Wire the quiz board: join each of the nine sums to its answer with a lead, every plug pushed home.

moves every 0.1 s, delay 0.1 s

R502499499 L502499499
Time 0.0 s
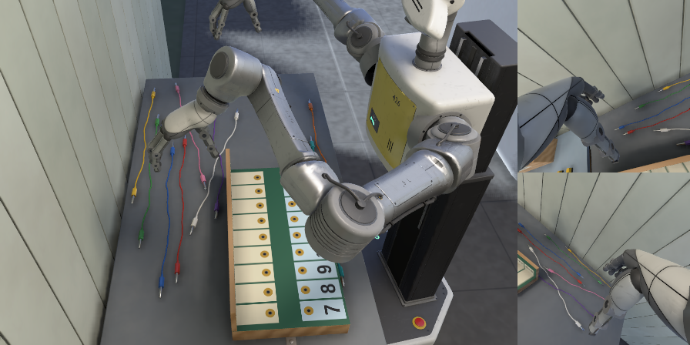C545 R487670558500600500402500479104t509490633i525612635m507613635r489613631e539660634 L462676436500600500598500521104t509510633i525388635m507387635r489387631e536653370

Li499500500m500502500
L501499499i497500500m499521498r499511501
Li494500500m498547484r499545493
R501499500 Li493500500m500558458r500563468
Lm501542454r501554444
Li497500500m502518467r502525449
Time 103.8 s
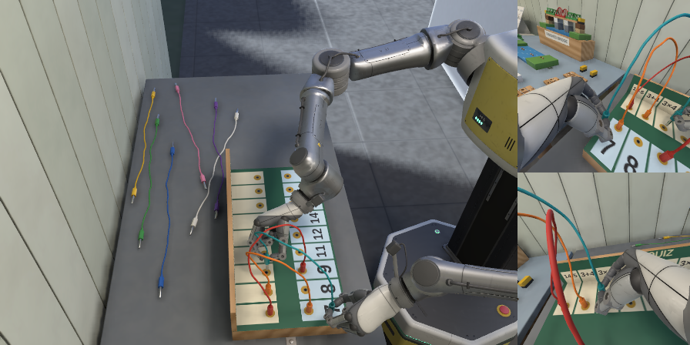C545 R505740413486571431402500520002t517537622i519562624m507548570r489546562e551683527 L540739380443571542559500580002t517463622i519438624m507452570r489454562e656666349

Rt499505499 L500498502
Rt499505499 Lt500495498i500504499r500501501
Rt499504498
Rt499504498
Rt499504498
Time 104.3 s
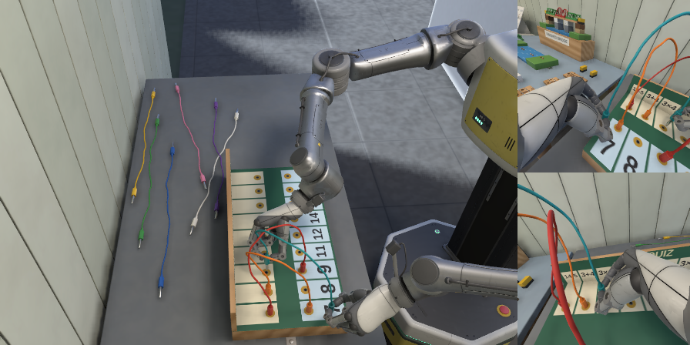C545 R505740413486571431402500520002t517537622i519562624m507548570r489546563e551683527 L540739380443571542559500580002t517463622i519437625m507452570r489455563e656666349

Rt499504499
Rt499504499
Rt499504499 L501499501
Rt499504499
Rt499504499 L501499501
Rt499504499
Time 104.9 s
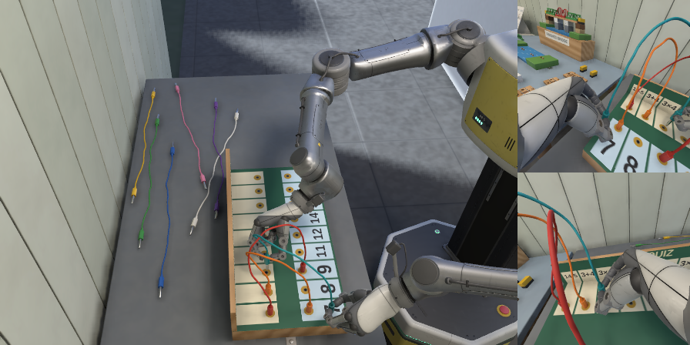C545 R505740413486571431402500520002t517537622i519562624m507548570r489546563e551683527 L540739380443571542559500580002t517463622i519437625m507452570r489455563e656666349

Rt499504499
Rt499504499
Rt499505498i501495497
R501501502499500500500t499505498
R501504502498500501500t499506498i501494497m500500499r500500499
R501505502497500501500t499506498
R501504502497500500500t499506498m500501499
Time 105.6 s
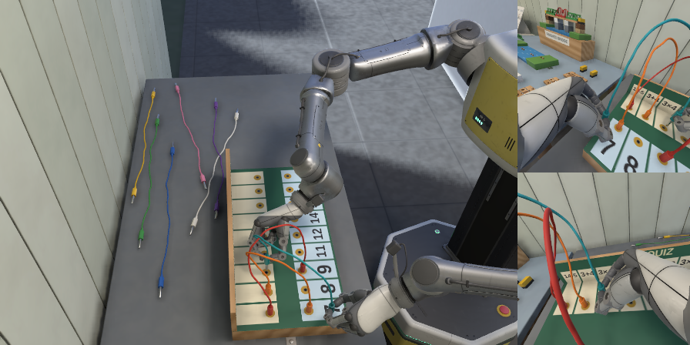C545 R505741414486570430402500520002t517537622i519562624m507548570r489546562e551684527 L540739380443571542559500580002t517463622i519437625m507452570r489455563e656666349

R500503502t499506498
R500503501t499506498
R501503501t499506498
R501504501t499506498
R501504502t499506498
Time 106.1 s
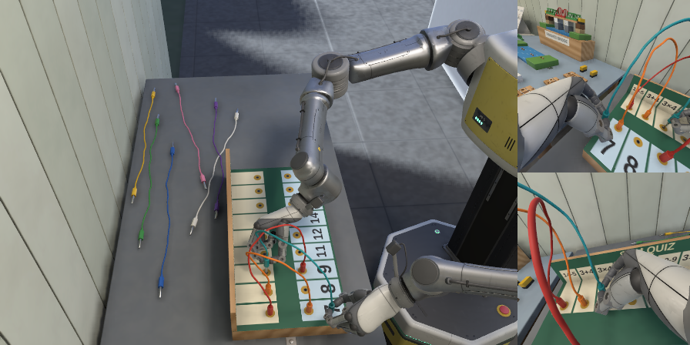C545 R505744414486568428402500520002t517537622i519562624m507549569r489546562e551686527 L540739380443571542559500580002t517463622i519437625m507452570r489455563e656666349

R501503502t499506498 Lt500496499i501505498
R501501501t499506498
R501500501t499506498
Rt499506498
Rt499506498
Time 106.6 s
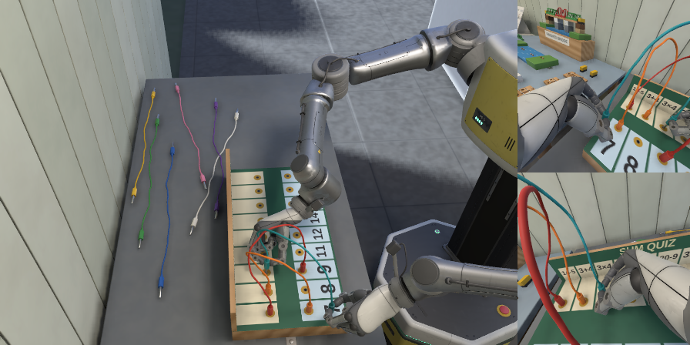C545 R505745414486568428402500520002t517537622i519562624m507549569r489546562e552687527 L540739380443571542559500580002t517463622i519437625m507452570r489455563e656666349

Rt499506498
Rt499506498
Rt499507498i501493497
R500501501t500510497i502491496r500501499
R500503501t500510497i502490496m500500499
R500503501t500510497
R500503502t499510497
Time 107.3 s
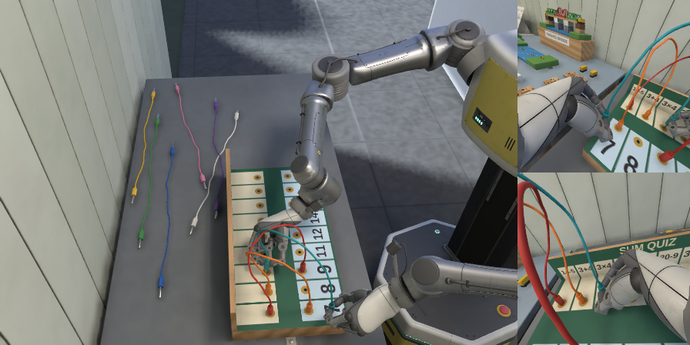C545 R505746414486568428402500520002t518537622i519562624m507549568r489546561e552688527 L540739380443571542559500580002t517463622i519437625m507452570r489455563e656666349

R501504501t500512496i502489495
R501504501t500515494i502487493
R501504501t500517494i502485492
R500505501t501519493i503483491
Rt501521492i504482490
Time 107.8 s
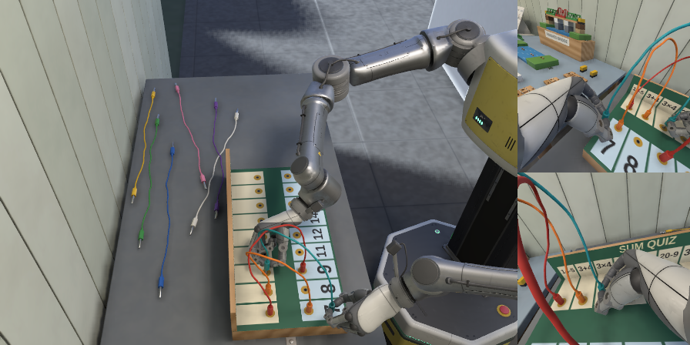C545 R505747414486568428402500520001t518537622i519561623m507549568r489547561e552688527 L540739380443571542559500580002t517463622i519437625m507452570r489455563e656666349

R500502501t501522490i504481489
Rt501522490
Rt501522490
Rt502526488i505477486
Rt504536479i507468475
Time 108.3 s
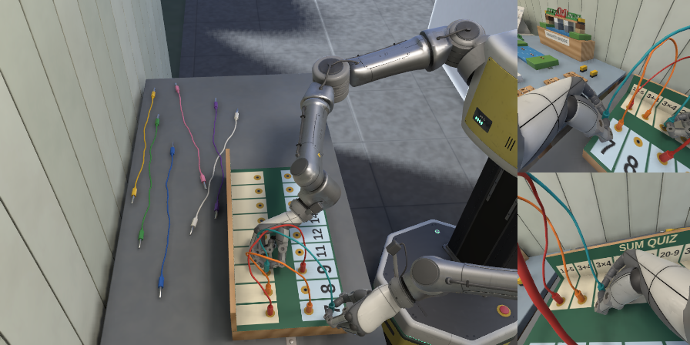C545 R505748413486568428402500520001t518538622i519561623m507549568r489547561e552689527 L540739380443571542559500580002t517463622i519437625m507452570r489455563e656666349

R500501501t504538477i508467473 L501499501
R500503501t504538477
R500506501t504538477i508466473
R500508500t504538477
R500510500t504538478
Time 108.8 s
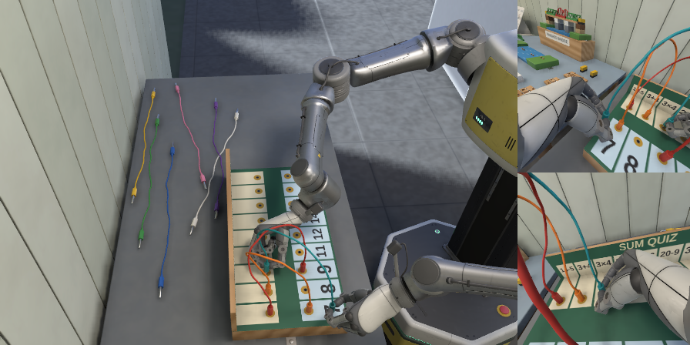C545 R505748413486568428402500520001t518538622i519562623m507549568r489547561e552689526 L540739380443571542559500580002t517463622i519437625m507452570r489455563e656666349

R500513500t504537478
R499516500t504537478
R499517499t505537478i508465472
R499515497t505537478i508466473 Lt500496498i501506497
R500511497t505537478i508466474 Lt499496499
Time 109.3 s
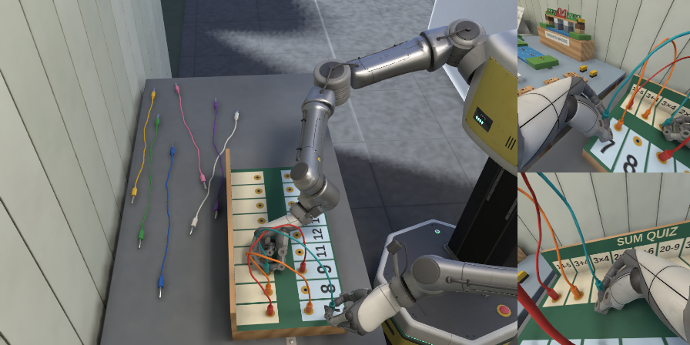C545 R505753414486568428402500520000t518538622i519561622m507549568r489546561e553692526 L540739381443571542560500580002t517463622i519438624m507452570r489455563e655666349

Rt505537478 Lt499496498
Rt505537478 Lt500495499i501505498
Rt505537478 Lt500495499
R500506497t504529485i506473482 Lt500495499
R500504499t501511496i502490495 Lt500496499
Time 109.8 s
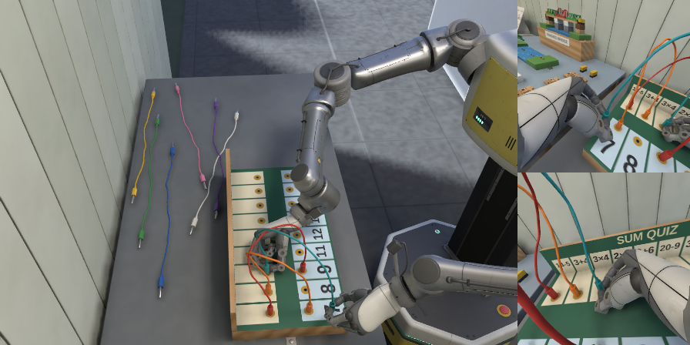C545 R505753414486568428402500520000t518538622i519561622m507549568r489546561e553692526 L540739381443571542559500580002t517463622i519438624m507452570r489455563e655666349

R501501501t500499500i500501500 Lt500496498
R501498500501500500500 Lt500496498
R501495498t500499500 Lt500496499
R502492497502500500500t500499500i500502500 Lt500495499
R502491497t500497500i500503500 Lt500495499
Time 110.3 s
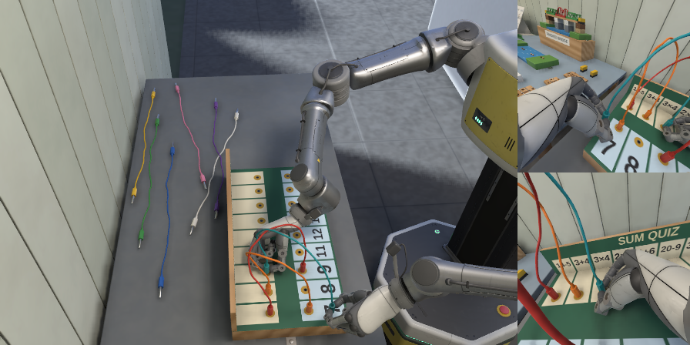C545 R505752413486570430402500520004t517536622i519564623m507549568r489546561e553690525 L540739380443571542559500580002t517463622i519438624m507452570r489455563e656666349

R501494499501500500500t500497500i500503500 Lt500495499
R501497501 Lt500495499
Lt500495499
Rm500499505r500498504 Lt500495498
Rt500501500i499500501m500499512r500497511 Lt500495498
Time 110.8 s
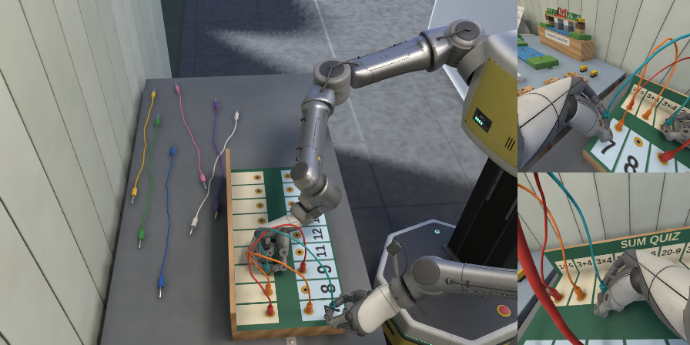C545 R505750413486571431402500520008t517534622i519567623m507548569r489546561e553689525 L540739380443571542559500580002t517463623i519438624m507452570r489455563e656666349

Rt501504500i500497501 Lt500496498
Ri500496501 Lt500496499
Rt501505500i501495500 Lt500496499
Rt501504500i500500499 Lt500495499
Rt500507498i501492496r500500499 Lt500495499
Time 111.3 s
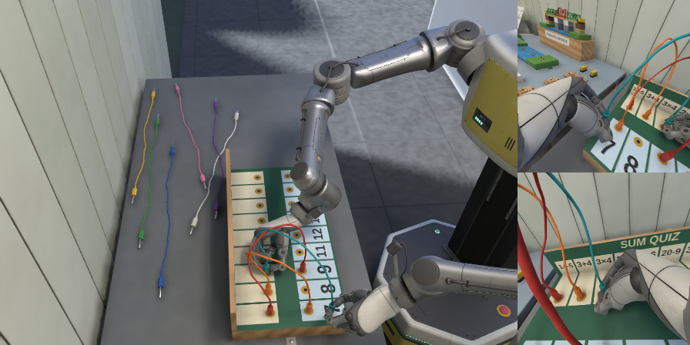C545 R505750413486571431402500520002t518538622i519565624m507547580r489543571e553689525 L540739380443571542559500580002t517463622i519438624m507452570r489455563e656666349

Rt502521490i504478487m500500497r500500497 Lt500495499
Rt504533481i507467476 Lt500495498
Rt505536478i508466473m500500496r500500497 Lt500495498
R501501502t505537478m500500497r500500497 Lt500495498
R500504502t505537479i508466474m500500497r500500497 Lt500496499
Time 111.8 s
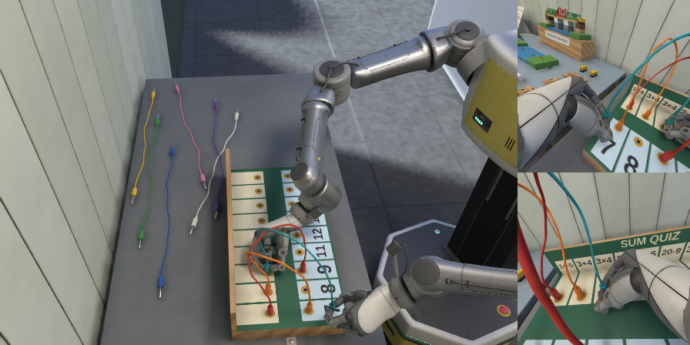C545 R506750413486570430402500520000t518539622i519563623m507548575r489544567e553689525 L540739380443571542559500580002t517463622i519438624m507452570r489455563e656666349

R500506501t505536479m500500497r500500497
R500509501t505536479m500500497r500501497
R500513501t505536479m500500497r500501497 Lt500496499
R500514502t505536479m500500497r500501497 Lt500496499
R500511502t505536479m500500497 Lt500495498
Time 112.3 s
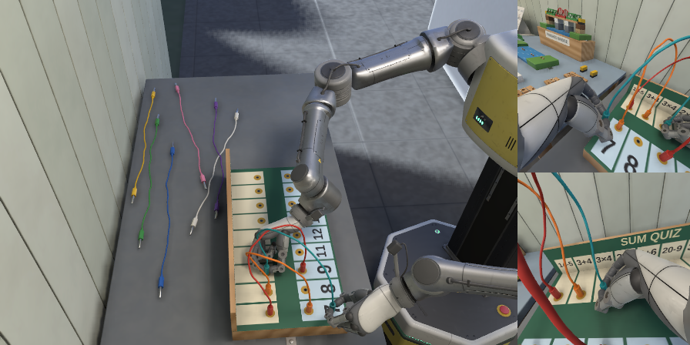C545 R506752412486570430402500520000t518540621i519564623m507548571r489545563e553690524 L540739380443571542559500580002t517463622i519438624m507452570r489455563e655666349

Rt505535479m500501497r500501498 Lt500495498
R499511502t505535479 Lt500495498
Rt505535479r500501499 Lt500496499
R500510502t503528486i506472482 L500499501
R500506502t501510497i502489496 L506499501
R501502501t500499500i500500501r500499500 L513499502
